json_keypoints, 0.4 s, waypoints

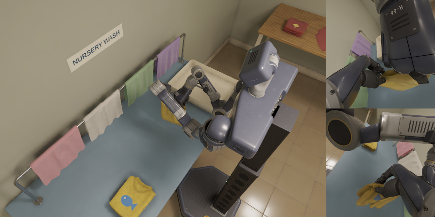R 383 -38 1096, -1 -3 -100, 27 96 -3, 3, tips 14 33 126, 23 50 126, 8 52 126, -10 43 56, -22 41 51. L 500 -42 1097, 0 -3 -100, -25 97 -3, 2, tips 14 -35 126, 25 -53 126, 4 -51 127, -10 -43 56, -22 -42 51. Base. Camera -13 768 2218, 34 -51 -79, -82 -58 3
{"right": {"points": [384.5, -34.6, 1216.3, 380.0, -48.8, 1096.7, 386.3, -26.8, 1096.0], "thumb": [14.0, 33.2, 125.7], "index": [23.3, 50.0, 125.6], "middle": [7.8, 52.2, 126.1], "ring": [-10.1, 42.6, 56.1], "little": [-21.7, 41.5, 51.1]}, "left": {"points": [499.4, -38.3, 1216.9, 497.3, -31.6, 1096.6, 502.7, -52.5, 1097.3], "thumb": [14.0, -35.3, 125.7], "index": [24.8, -52.8, 125.9], "middle": [4.2, -51.1, 126.5], "ring": [-9.7, -43.0, 55.9], "little": [-21.8, -41.7, 51.2]}, "base": [0.0, 0.0, 0.000]}

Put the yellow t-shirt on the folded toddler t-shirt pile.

{"right": {"points": [383.2, -27.2, 1216.2, 378.6, -41.4, 1096.7, 384.0, -22.1, 1095.9], "thumb": [17.1, 56.4, 118.0], "index": [20.3, 38.6, 121.2], "middle": [5.8, 42.4, 120.7], "ring": [-9.6, 41.4, 56.9], "little": [-21.2, 41.0, 51.6]}, "left": {"points": [497.5, -31.7, 1218.9, 495.6, -26.3, 1098.6, 500.7, -45.7, 1099.3], "thumb": [16.5, -58.2, 117.6], "index": [21.8, -43.0, 122.0], "middle": [5.6, -40.8, 120.4], "ring": [-9.8, -43.2, 55.7], "little": [-21.2, -40.8, 52.1]}, "base": [-15.8, 69.3, -0.002]}
